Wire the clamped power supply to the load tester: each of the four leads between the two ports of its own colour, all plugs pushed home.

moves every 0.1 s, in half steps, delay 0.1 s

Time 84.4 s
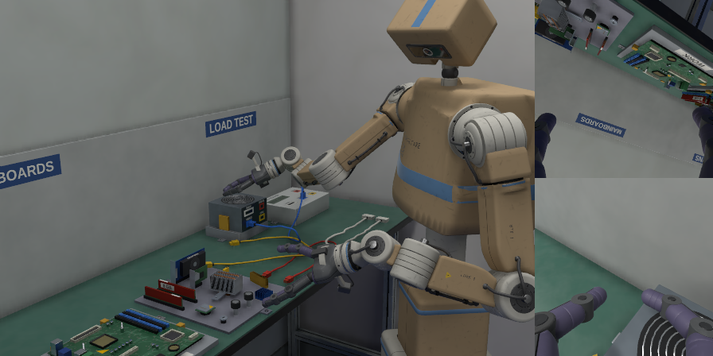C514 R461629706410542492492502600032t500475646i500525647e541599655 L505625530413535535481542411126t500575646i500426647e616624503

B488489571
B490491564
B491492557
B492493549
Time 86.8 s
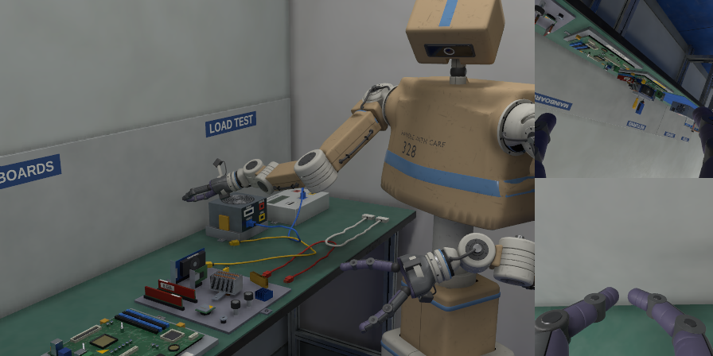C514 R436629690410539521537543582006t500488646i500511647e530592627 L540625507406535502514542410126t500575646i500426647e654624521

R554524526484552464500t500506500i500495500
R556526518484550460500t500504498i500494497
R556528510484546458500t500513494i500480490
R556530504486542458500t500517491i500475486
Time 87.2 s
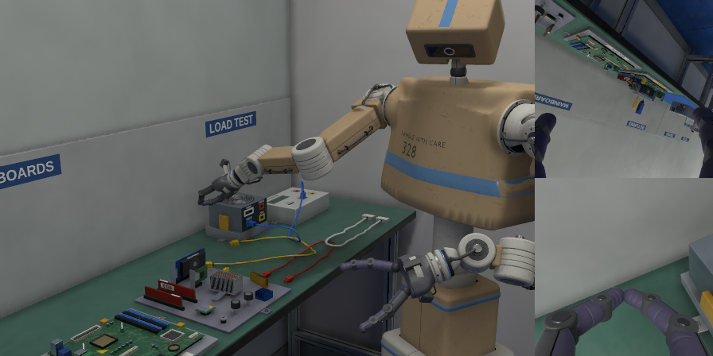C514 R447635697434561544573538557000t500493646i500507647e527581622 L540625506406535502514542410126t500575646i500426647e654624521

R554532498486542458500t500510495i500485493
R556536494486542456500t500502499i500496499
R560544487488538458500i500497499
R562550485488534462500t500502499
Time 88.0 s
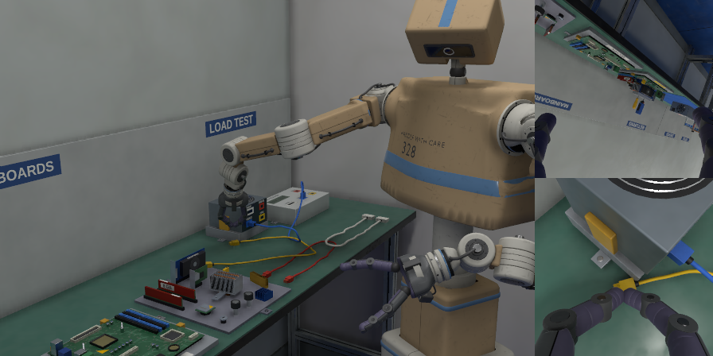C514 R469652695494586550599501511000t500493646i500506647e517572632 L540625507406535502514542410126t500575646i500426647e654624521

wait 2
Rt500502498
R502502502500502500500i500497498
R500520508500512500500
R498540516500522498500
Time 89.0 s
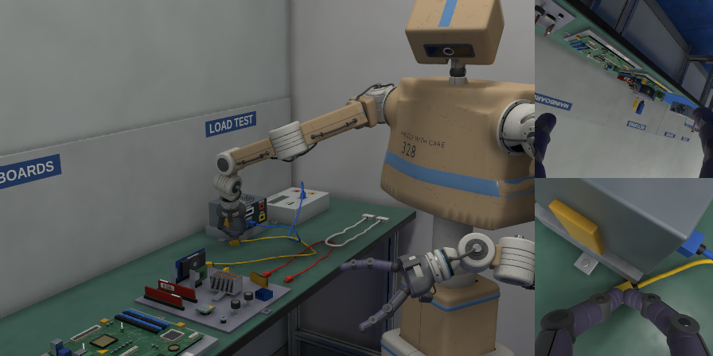C514 R469662698503587550600499495000t500492645i500506646e513575645 L540625507406535502514542410126t500575646i500426647e654624521

R504510502
R502504500
R502502492t500513494i500481490
R500502482500498500500t500523487i500467478
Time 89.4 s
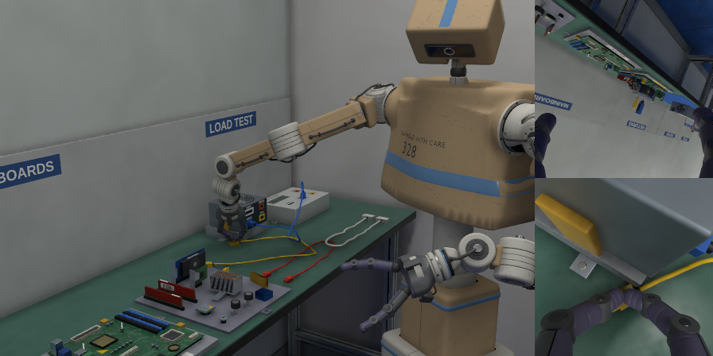C514 R469665699504587550600500493000t500493645i500506646e513576648 L541625506406535502514542410126t500575646i500426647e654624521

R498502468t500529482i500460469
R494500456500496500500
R494500448i500461470
R494498448500496500500
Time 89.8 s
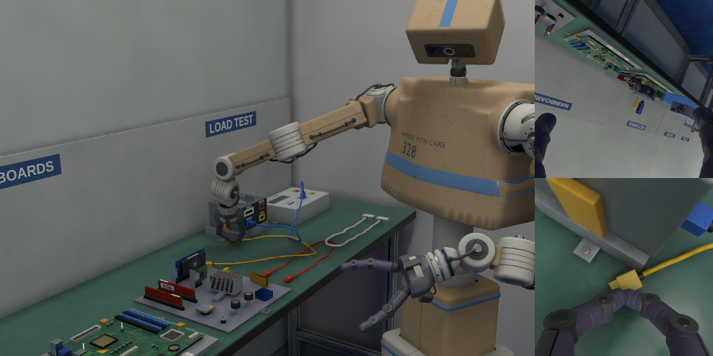C514 R468665693503587550600500494000t500495644i500505645e513576646 L540625507406535502514542410126t500575646i500426647e654624521

R494496450
R494496450498496500500t500528482i500460469
R492496450
R494496454500498500500t500524484i500463473
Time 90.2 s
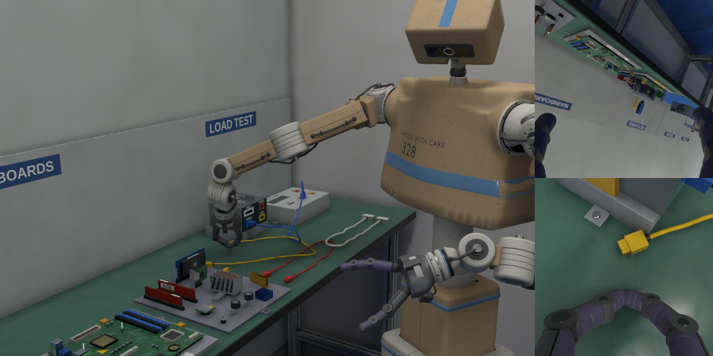C514 R465666682502587550600500497000t500495644i500505645e514576644 L540625507406535502514542410126t500575646i500426647e654624521

R496496466500498502500t500518489i500470481
R498496476t500512493i500479488
R502492488t500506497i500488494
R504488496t500502498i500493497
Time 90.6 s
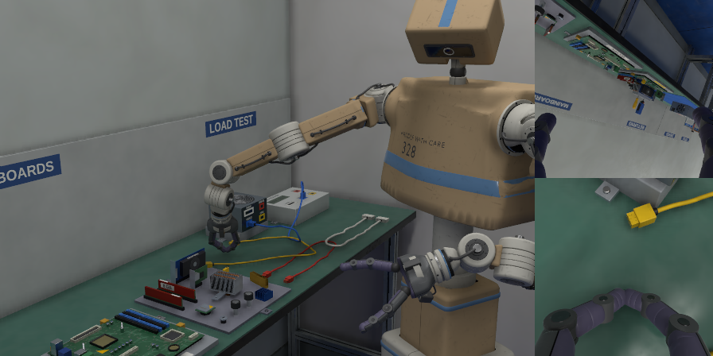C514 R464665674501587550600500498000t500495644i500505645e514576644 L540625507406535502514542410126t500575646i500426647e654624521

R504478502t500498499i500499499
R504472502t500491500i500508501
R504476502t500487501i500515502
hold
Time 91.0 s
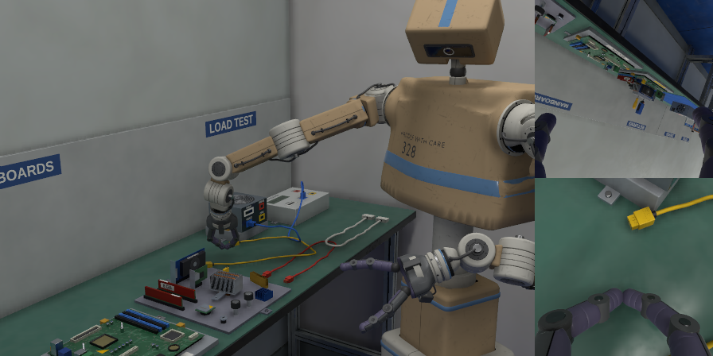C514 R463662674501587550600500498000t500490644i500506646e514573641 L540625507406535502514542410126t500575646i500426647e654624521

Rt500495501i500508501
Ri500502500
Rt500501500i500499499
Rt500502500
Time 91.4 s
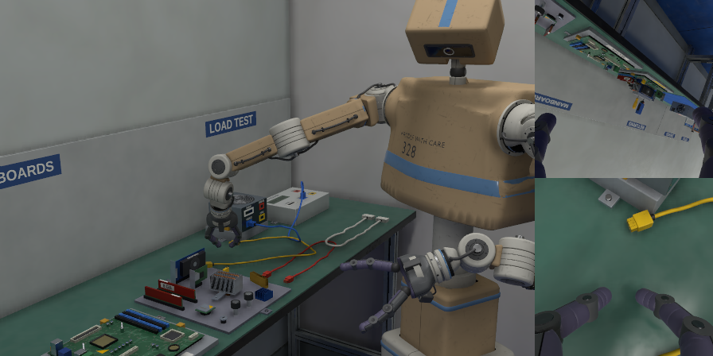C514 R464661674501587550600500498020t500481646i500518647e514572640 L540625507406535502514542410126t500575646i500426647e654624521

hold
Ri500499500
Rt500501500
hold
R506498500i500499500
Rt500501500
R506492512500504500500t500495500i500505500
R508484530500510500500
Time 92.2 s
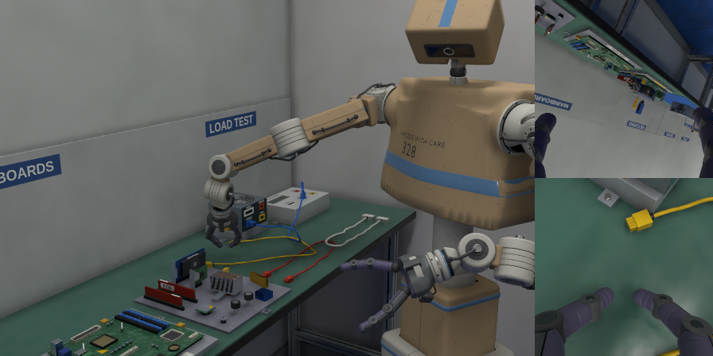C514 R464661674501587550600500497019t500482646i500517647e514572640 L540625506406535502514542410126t500575646i500426647e654624521

R512480552498518500500
R517478570496526500500
R519486578496530500500
R519498578498528500500
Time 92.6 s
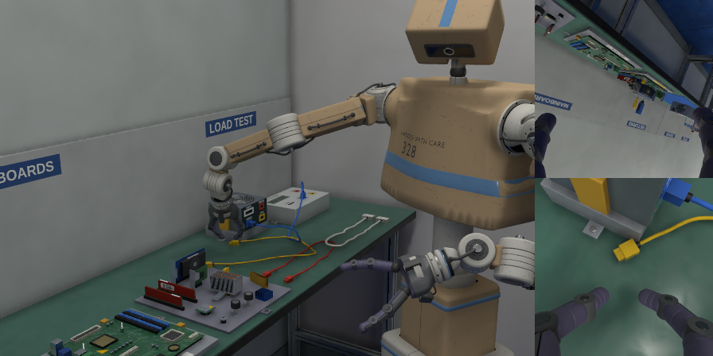C514 R466658685508588548599500483027t500478646i500522647e512570645 L540625507406535502513542410126t500575646i500426647e654624521

R517504570498524500500
R514504550498518500500
R510502526500510502500
R506500510500504502500
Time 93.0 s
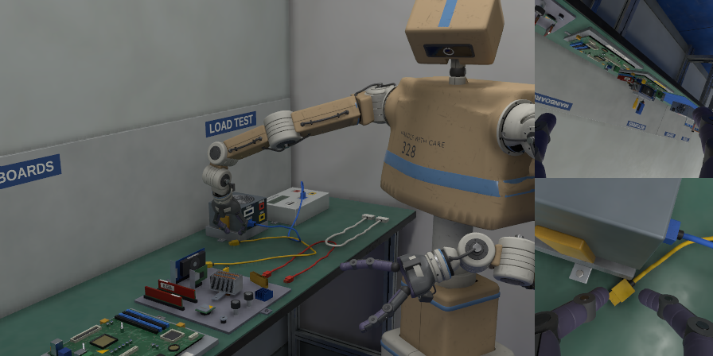C514 R469659698516588544595499468027t500478646i500522647e509570658 L540625507406535502514542410126t500575646i500426647e654624521

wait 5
R504496498
hold
hold
hold
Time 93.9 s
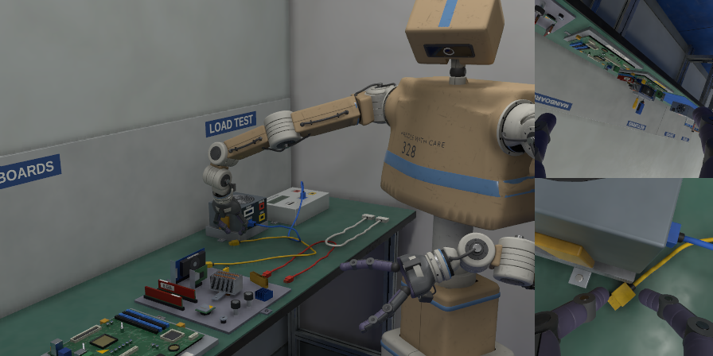C514 R469659698515588544594500467027t500478646i500522647e509570659 L540625507406535502514542410126t500575646i500426647e654624521

R506508504500502500500
R508520508500506500500
R508526510500506500500
R508526510500506500500
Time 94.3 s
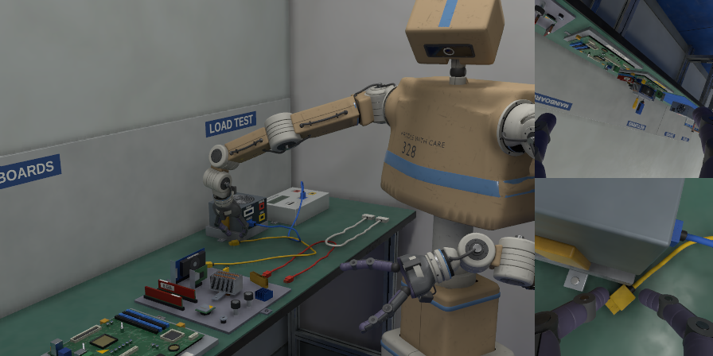C514 R470663699517588544593500464027t500478646i500522647e510572662 L540625507406535502514542410126t500575646i500426647e654624521

R506520506
R504512502
hold
hold
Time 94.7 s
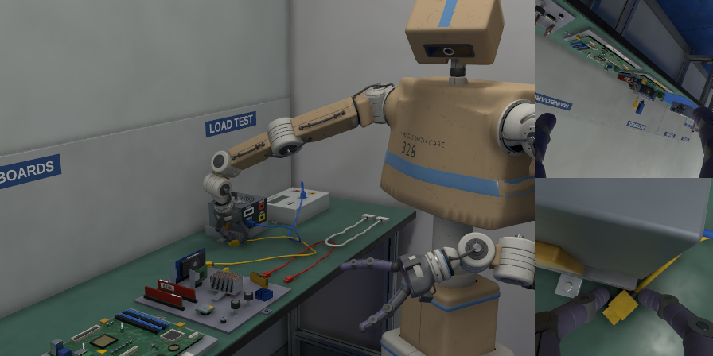C514 R470667701518588544593499463027t500478646i500522647e511577667 L540625507406535502514542410126t500575646i500426647e654624521

hold
Rt500504501i500495500
hold
Rt500505500i500495500
Rt500501499i500498499
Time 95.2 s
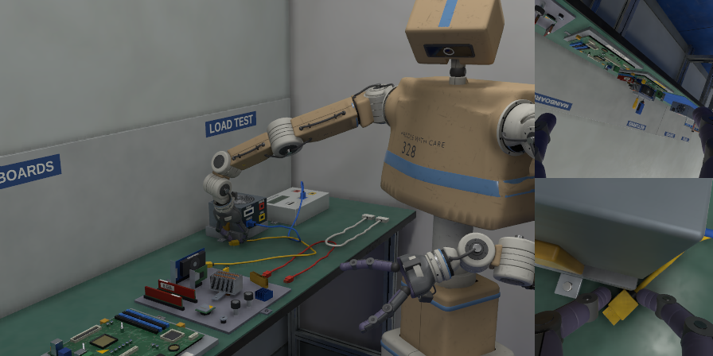C514 R470667701518588544593500463022t500480646i500519647e511577668 L540625507406535502514542410126t500575646i500426647e654624521

Rt500505498i500493497
Rt500503500i500496500
Rt500503500i500495499
Rt500503499i500493498
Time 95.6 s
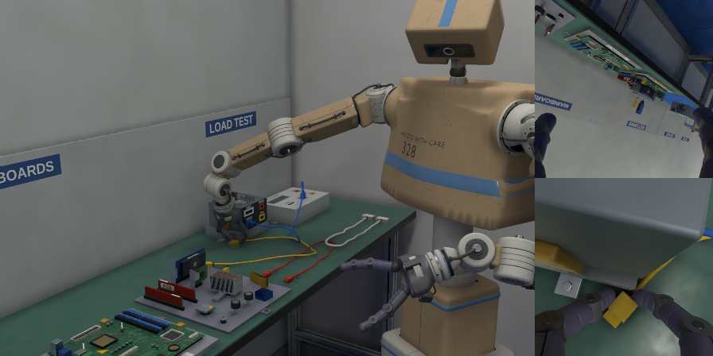C514 R470667700518588543593500463016t500484645i500517646e511577667 L540625507406535502514542410126t500575646i500426647e654624521

Rt500504499
Ri500493498
hold
hold
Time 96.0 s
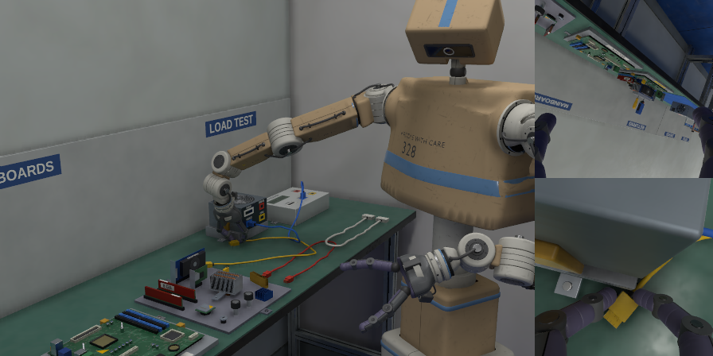C514 R470667700518588543593500463015t500485646i500517647e511577667 L540625507406535502514542410126t500575646i500426647e654624521

R502498492t500504498i500491497
R498498484498498500500
R492496470498496502500t500505498i500491497
R490496460498496502500i500490497
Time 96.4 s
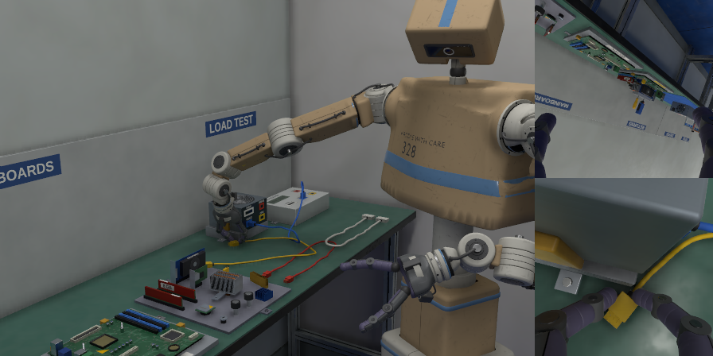C514 R469667699518588543593499463014t500485645i500516647e511577667 L540625507406535502514542410126t500575646i500426647e654624521

R488496452496494502500t500507498i500488496
R490496454496494502500
R494496452496494502500
R496496448496494502500
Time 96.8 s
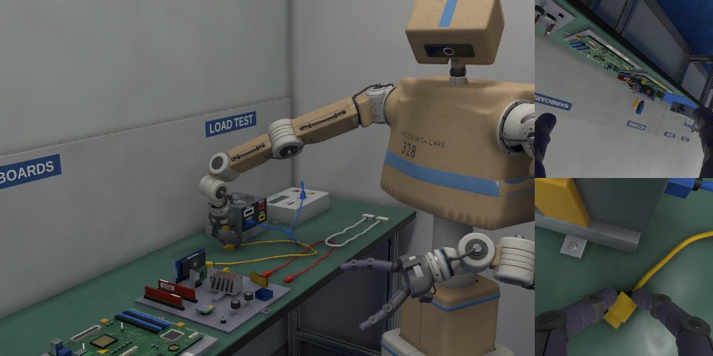C514 R466667690515590542594500467013t500486645i500515647e512578664 L540625507406535502514542410126t500575646i500426647e654624521

R498496446496494502500t500506498i500490496
R498496448496494502500
R500496462496494502500t500505498i500491497
R502496474
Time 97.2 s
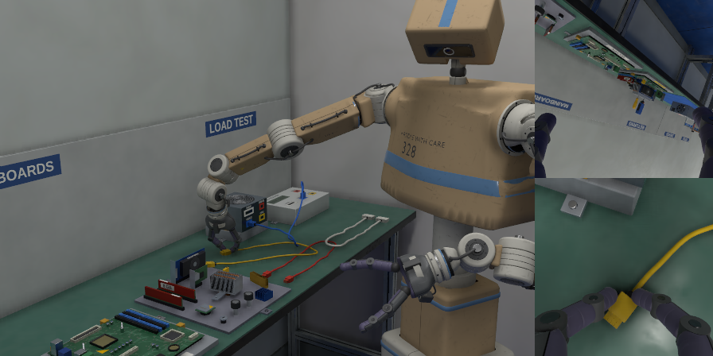C514 R464667679512591540596500471013t500486646i500515647e511577659 L540625507406535502514542410126t500575646i500426647e654624521

R504496488t500501499i500495498
Rt500494500i500503499
Rt500490501i500509500
Rt500490500i500510500
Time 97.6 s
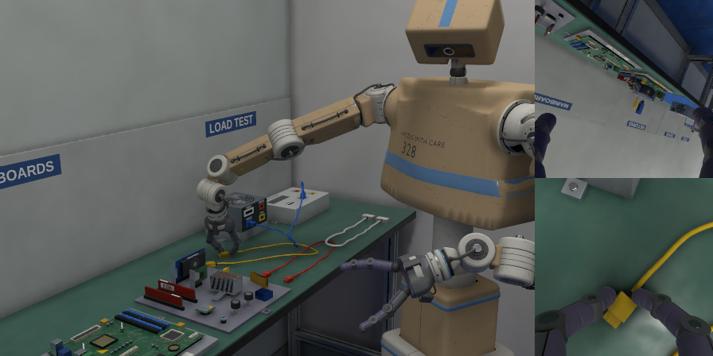C514 R464667675511591539596500473015t500483646i500515646e512577657 L540625507406535502514542410126t500575646i500426647e654624521

Rt500494500i500509500
Ri500504500
hold
R506494500
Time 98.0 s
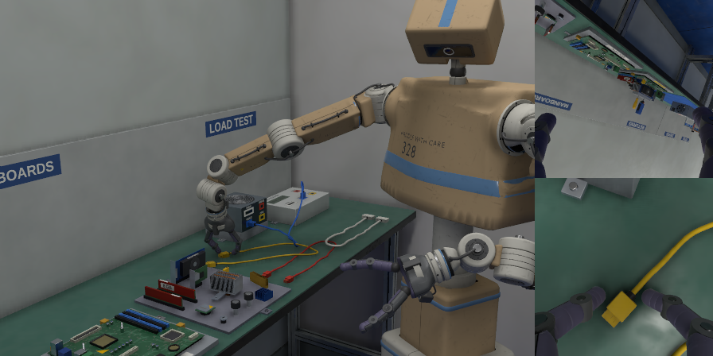C514 R464667675511591539596500473034t500474646i500525646e511577657 L540625507406535502514542410126t500575646i500426647e654624521

R506488500e500498502
R504480500
R504470502
R506464500
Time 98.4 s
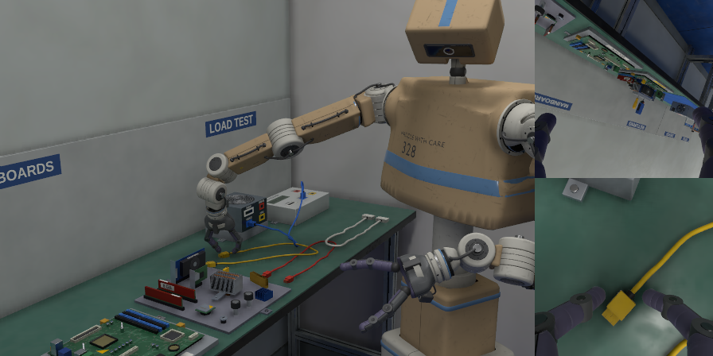C514 R464665676511591539596500473035t500474646i500525646e511576657 L540625507406535502514542410126t500575646i500426647e654624521

R506472500
R506486500
hold
hold
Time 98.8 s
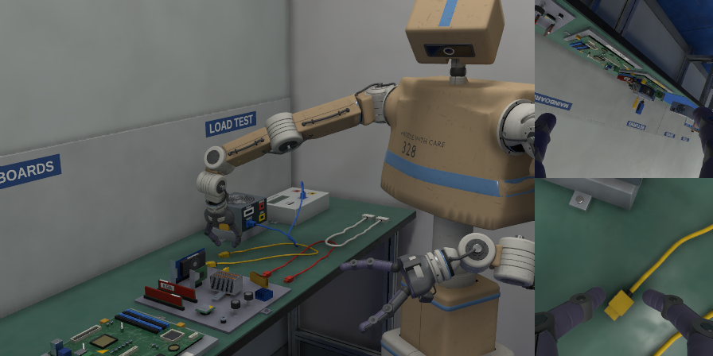C514 R464661675511591539596500473035t500474646i500525646e510571654 L540625507406535502514542410126t500575646i500426647e654624521

hold
R504480500
R504464500498502500500t500504499i500494499
R504454500488508504500t500500501i500499500
R508458502478518510500t500506499i500492498
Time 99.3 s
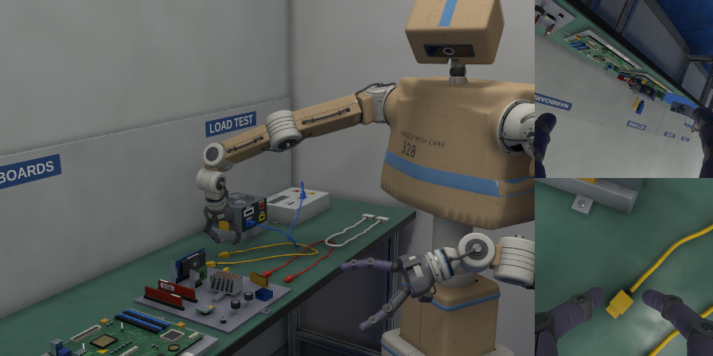C514 R464658676511591539596500472033t500475646i500525646e510569653 L540625507406535502514542410126t500575646i500426647e654624521

R512468506468528514500t500500501i500501501
R514484510464532518500
R514490514462536522500
R516492514460538526500
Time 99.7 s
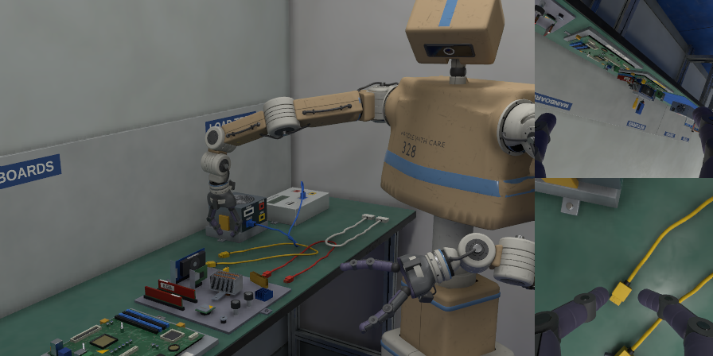C514 R465652676507598518590502456028t500477646i500522646e509559650 L540625507406535502514542410126t500575646i500426647e654624521

R518494514460540530500
R520496512462542532500
R518498508464542532500
R514502502466540532500
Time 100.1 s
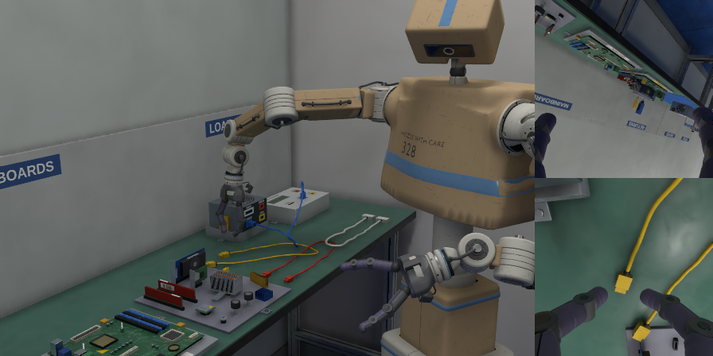C514 R468651678486599490572503431030t500476646i500523647e508552653 L540625507406535502514542410126t500575646i500426647e654624521

R506510498476530522500
R500516496488516512500
R500512496494506504500
hold
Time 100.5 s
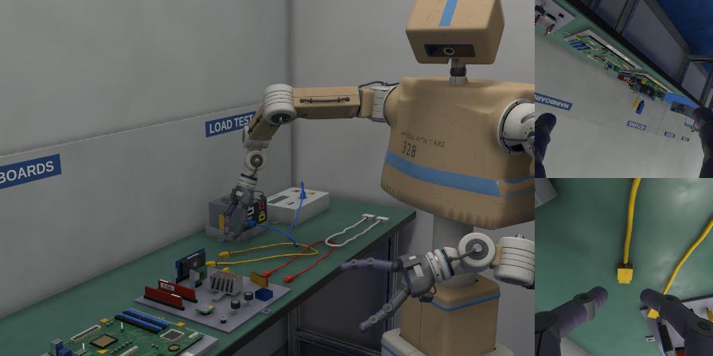C514 R468654678467592479555500416030t500476646i500523647e508552657 L540625507406535502514542410126t500575646i500426647e654624521

hold
hold
R496518496
R490538490500498502500
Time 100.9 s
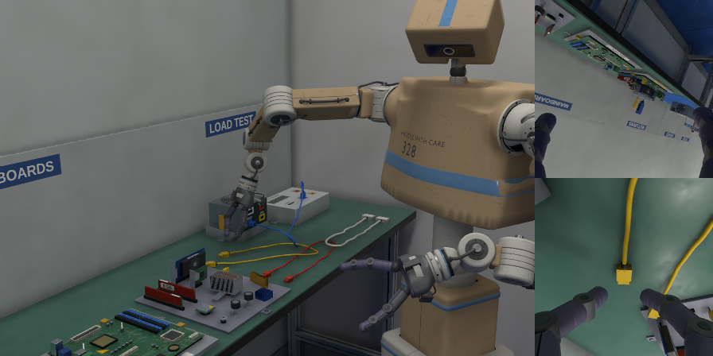C514 R468656677466592478554499416030t500476646i500523647e508554658 L540625507406535502514542410126t500575646i500426647e654624521

R488544490e504552492
R490538492e506552486
R494530494e506540490
R498520494500500500500t500506500i500494500e504528496
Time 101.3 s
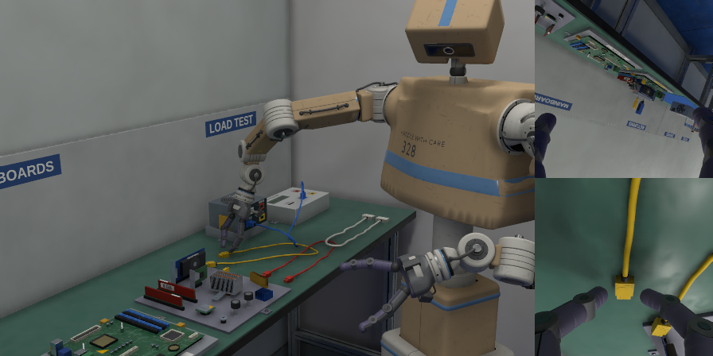C514 R465664675466591477555500417030t500476646i500523647e508562657 L540625507406535502514542410126t500575646i500426647e654624521

R500512498
R502508500t500506500i500494500
R502502500t500506500i500494500
Rt500501500i500494500
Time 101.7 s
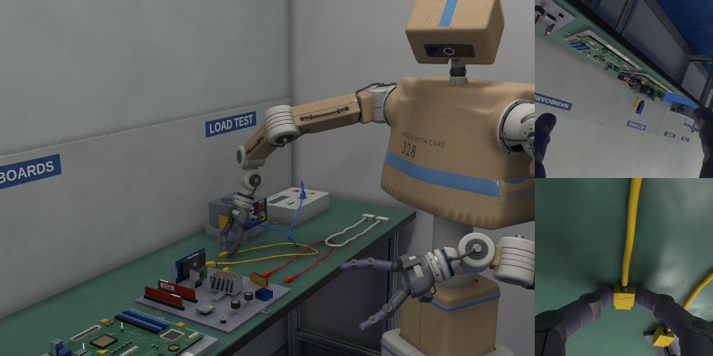C514 R465667675466591477555500417019t500482647i500518647e509566657 L540625507406535502514542410126t500575646i500426647e654624521

Rt500506498i500491497
Rt500518491i500475487
Rt500529484i500462476
R502498500t500532482i500459472
R502494500t500531482i500458472
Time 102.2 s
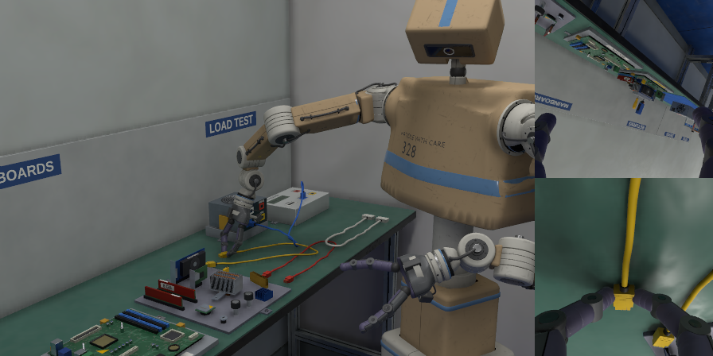C514 R465667675466591477555500417014t500484646i500515646e509567657 L540625507406535502514542410126t500575646i500426647e654624521

R502480500
R504460502
R514438510502510500500t500530483
R530424520502522498500
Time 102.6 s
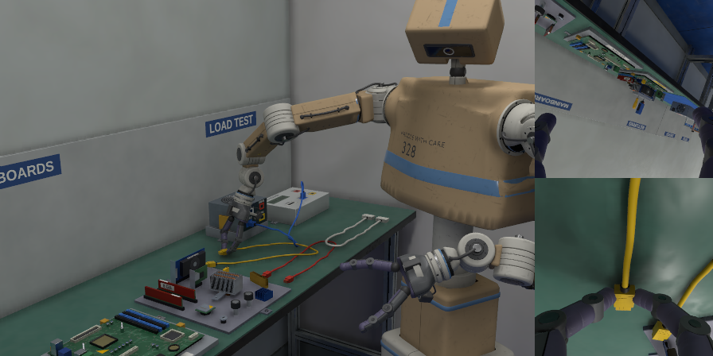C514 R465664675466591477555500417013t500485645i500515646e509564656 L540625507406535502514542410126t500575646i500426647e654624521

R546422534502540496500
R560432547502554494500
R573446559502560494500
R581458569502560496500
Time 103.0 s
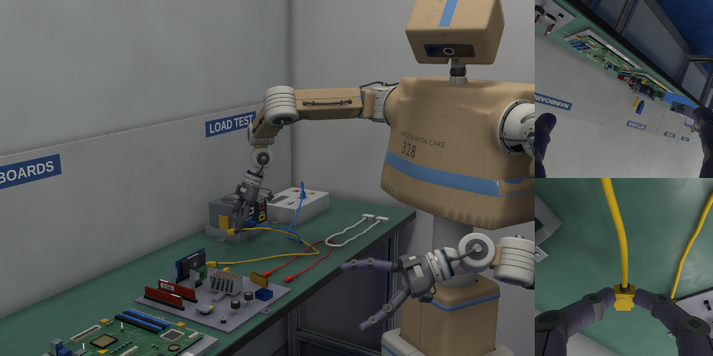C514 R473649682464592488531500405013t500485645i500515646e509551650 L540625507406535502514542410126t500575646i500426647e654624521

R585476575502558496500
R585490579500556498500
R585508579500556500500
R581522579502556502500
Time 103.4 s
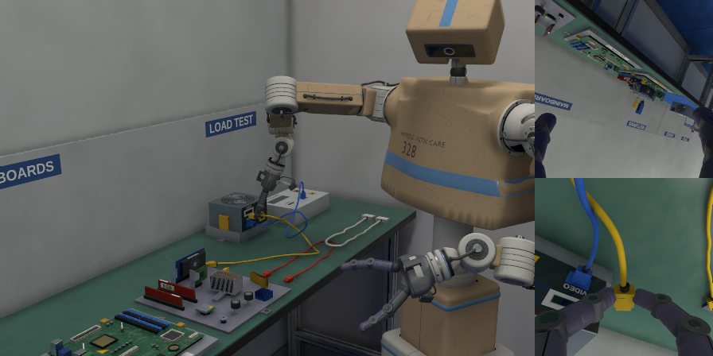C514 R490644698464593505489501401013t500485645i500515646e509546653 L540625507406535502514542410126t500575646i500426647e654624521

R565540575502554504500
R549548570502552506500
R522540554502536504500
R500522532502516502500
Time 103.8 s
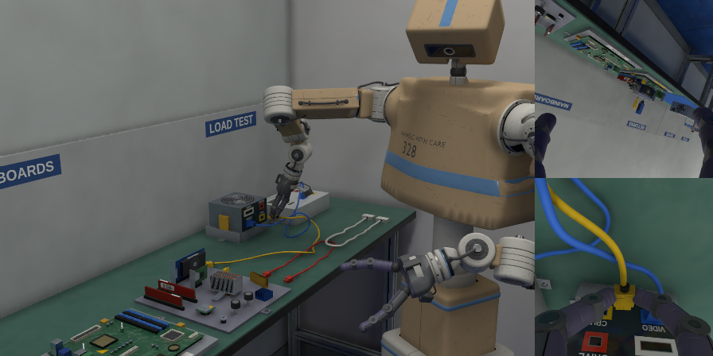C514 R504652714466592520451500413013t500485645i500515646e508555662 L540625507406535502514542410126t500575646i500426647e654624521

R494508516
hold
hold
hold
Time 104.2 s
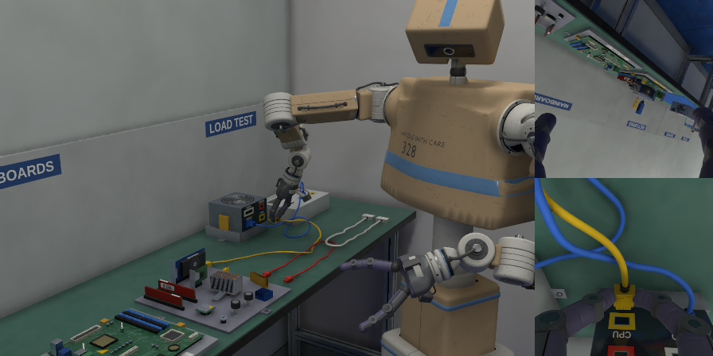C514 R503655719467592523445501417013t500485645i500515646e508558663 L540625507406535502514542410126t500575646i500426647e654624521

R502498500
R498498502
R490498508502500504500
R482498514502500506500
R480498514
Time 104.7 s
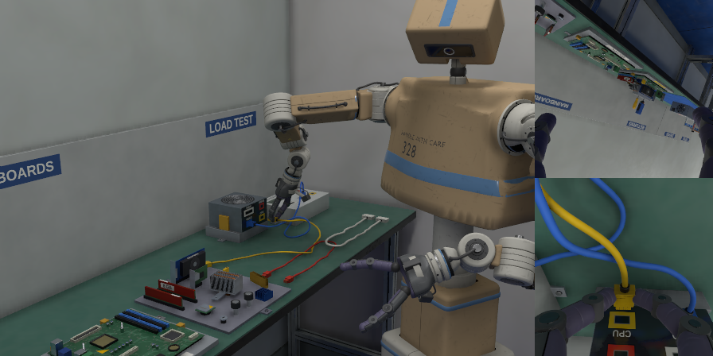C514 R502655720466591523445501417013t500485645i500515646e508558663 L540625507406535502514542410126t500575646i500426647e654624521

R482496514502500504500
R486496510
R490498506
R494498504500500500500
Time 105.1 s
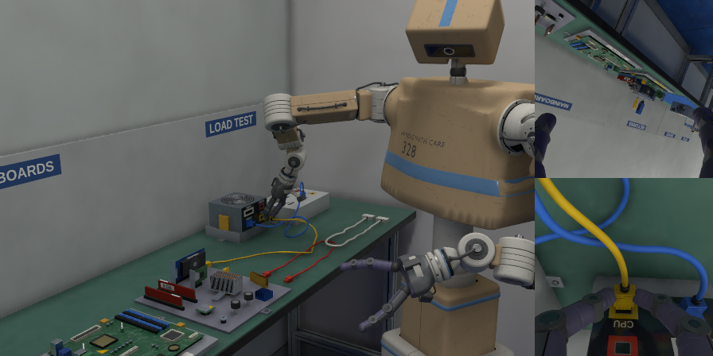C514 R498655723464590524445500417013t500485645i500515646e508559665 L540625507406535502514542410126t500575646i500426647e654624521

R494496504
R494496504
R496498504
hold
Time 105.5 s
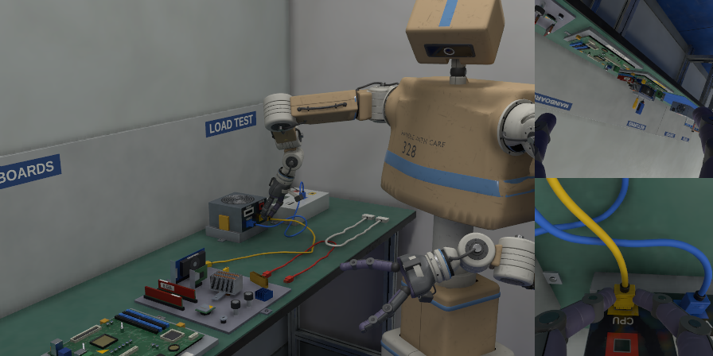C514 R497655724464590524445500417013t500485645i500515646e508559665 L540625507406535502514542410126t500575646i500426647e654624521

hold
hold
R492500506
R486500510
R482500514
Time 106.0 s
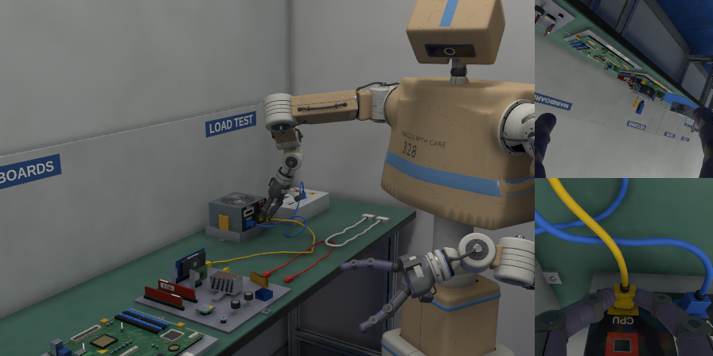C514 R496655724464590524445500417013t500485645i500515646e508559665 L540625507406535502514542410126t500575646i500426647e654624521

R480500514
R482500514
hold
hold
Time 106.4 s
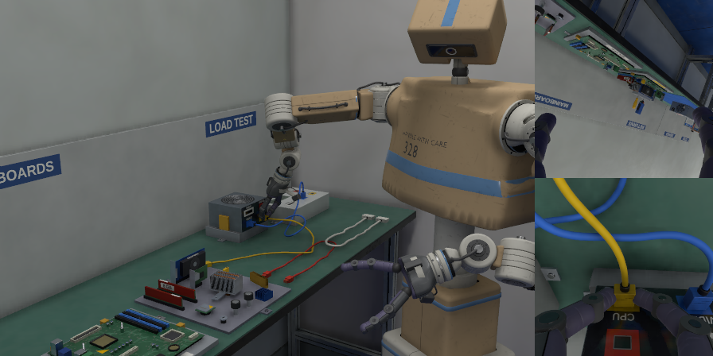C514 R495655725465590524444500417013t500485645i500515646e508559666 L541625506406535502513542410126t500575646i500426647e654624521

R494500504t500523488i500466481
R500498502t500508497i500487496
R502498500t500499500i500501500
Rt500497500i500503500
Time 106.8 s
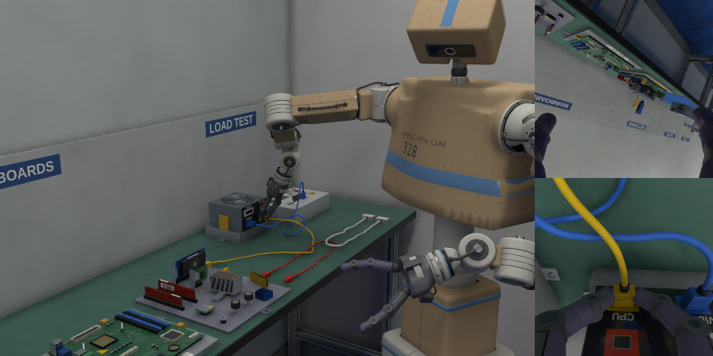C514 R495655725464590524445500417015t500484646i500516647e508559666 L540625506406535502514542410126t500575646i500426647e654624521

R500498502t500496500i500505500
Rt500492500i500509500
Rt500492500i500507500
R504496500t500496500i500504500
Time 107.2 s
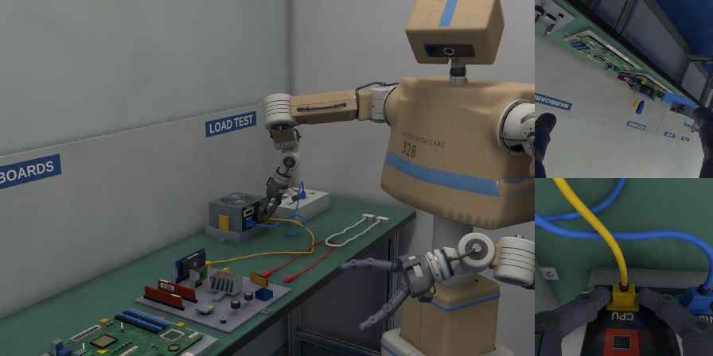C514 R494655725464590524445500417031t500476646i500524647e508559666 L540625507406535502514542410126t500575646i500426647e654624521

R504494500
R508480496
R512464490
R506444472502492500500
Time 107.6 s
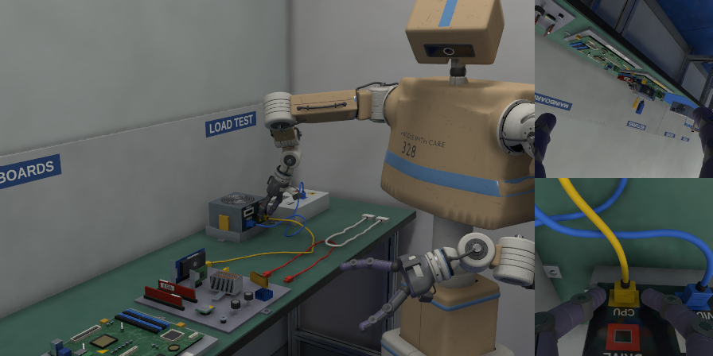C514 R495653725464590524445500417033t500475646i500524647e508558665 L540625507406535502514542410126t500575646i500426647e654624521

R496434452504482498500
R477446426506466496500
R459468410508454496500i500499500
R449484402508452498500t500503499i500494498
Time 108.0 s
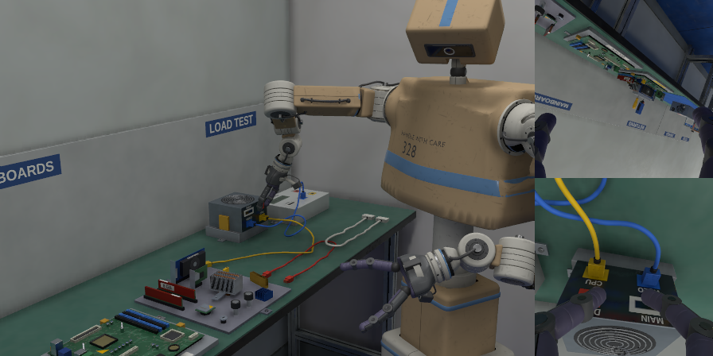C514 R492642713461590521460504408033t500475646i500524647e508549656 L540625507406535502514542410126t500575646i500426647e654624521

R445492400506454500500t500499500i500499500
R447498402502456502500t500503500i500496499
R447504400498458504500t500500501i500502501
R447508400496458506500i500502501
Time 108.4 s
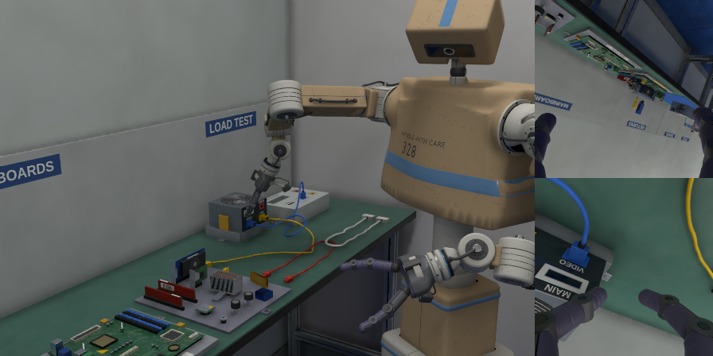C514 R480641691456589510493508401028t500477646i500521646e511547641 L540625507406535502514542410126t500575646i500426647e654624521

R449512400494458506500
R453518404492456508500t500499500
R455526402490454508500
R459536410488456508500
